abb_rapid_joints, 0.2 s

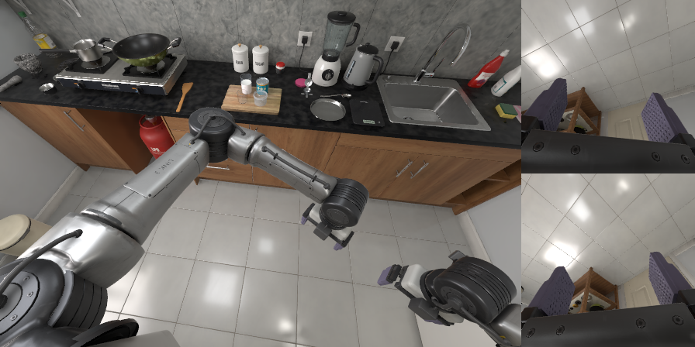R joints 78 45 -90 115 -101 86 -110, 459 -185 1146, 0 0 -100, 0 -100 0, 94. L joints 80 24 -93 107 80 -87 83, 459 41 1146, 0 0 -100, 0 -100 0, 94. Torso joints 549. Base. Head 42 56. Camera 213 47 1686, 42 37 -83, 67 -74 0
T_ROB_R: MoveAbsJ [78.2,45.4,-90.0,115.0,-101.2,85.8,-110.2], vmax, fine, tool0;
T_ROB_R: g_MoveTo 94.0;
T_ROB_L: MoveAbsJ [80.2,24.1,-92.5,106.6,79.7,-86.6,83.1], vmax, fine, tool0;
T_ROB_L: g_MoveTo 94.0;
Set_torso [548.7];
Set_base [0.0,0.0,0.0];
Set_head [42.0,55.9];

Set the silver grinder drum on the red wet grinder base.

T_ROB_R: MoveAbsJ [78.2,45.4,-90.0,115.0,-101.2,85.8,-110.1], vmax, fine, tool0;
T_ROB_L: MoveAbsJ [80.2,24.1,-92.5,106.7,79.6,-86.6,83.1], vmax, fine, tool0;
Set_base [0.0,0.0,-3.6];
